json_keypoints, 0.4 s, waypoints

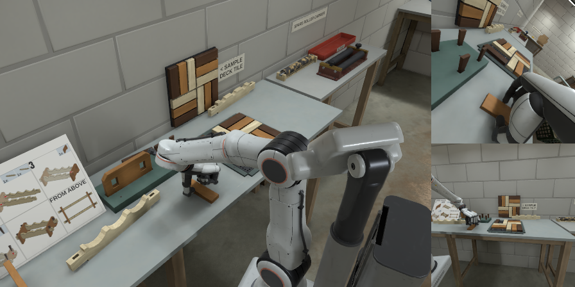R 458 -211 862, 0 0 -100, -19 -98 0, 21, tips 24 34 156, 25 91 157, 9 63 94, -14 58 84, -31 58 76. Base. Camera -48 575 1787, 38 -69 -61, -88 -48 -1
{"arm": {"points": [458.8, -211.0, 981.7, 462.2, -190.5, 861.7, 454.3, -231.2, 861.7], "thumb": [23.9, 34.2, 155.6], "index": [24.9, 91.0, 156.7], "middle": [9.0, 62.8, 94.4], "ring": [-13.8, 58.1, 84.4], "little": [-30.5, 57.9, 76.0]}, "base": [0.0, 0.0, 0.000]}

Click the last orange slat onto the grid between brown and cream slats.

{"arm": {"points": [467.9, -241.8, 1020.3, 470.0, -228.5, 900.3, 464.8, -254.5, 900.2], "thumb": [23.9, 47.2, 151.6], "index": [25.9, 79.5, 152.2], "middle": [9.0, 63.2, 91.4], "ring": [-14.8, 59.9, 81.3], "little": [-30.4, 58.1, 74.6]}, "base": [0.1, -0.2, 0.000]}
